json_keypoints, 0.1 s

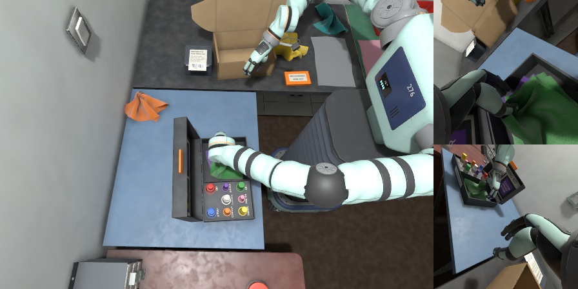R 442 -214 162, 7 5 -100, 82 57 9, 28, tips 13 19 105, 18 60 105, 3 59 105. L 565 55 58, -1 10 -99, -9 99 10, 30, tips 13 -18 104, 18 -60 105, 4 -61 105. Base. Camera 600 379 870, -2 -39 -92, -100 1 2
{"right": {"points": [433.7, -220.6, 281.7, 422.8, -228.1, 160.0, 462.1, -200.7, 164.3], "thumb": [12.8, 19.1, 104.5], "index": [17.8, 59.9, 104.9], "middle": [3.3, 59.5, 105.1]}, "left": {"points": [566.6, 42.6, 177.1, 563.1, 79.6, 60.4, 567.4, 30.4, 55.2], "thumb": [13.1, -18.2, 104.3], "index": [17.5, -60.2, 104.9], "middle": [3.7, -60.6, 105.0]}, "base": [0.0, 0.0, 0.000]}

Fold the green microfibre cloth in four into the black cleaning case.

{"right": {"points": [433.6, -220.5, 281.7, 422.9, -227.9, 160.0, 462.0, -200.7, 164.3], "thumb": [12.7, 18.5, 104.7], "middle": [3.3, 59.4, 105.0]}, "left": {"points": [574.0, 42.8, 177.9, 570.8, 76.3, 60.1, 575.6, 27.0, 56.4], "thumb": [13.1, -18.3, 104.4], "index": [17.6, -60.1, 104.9], "middle": [3.7, -60.8, 104.7]}}
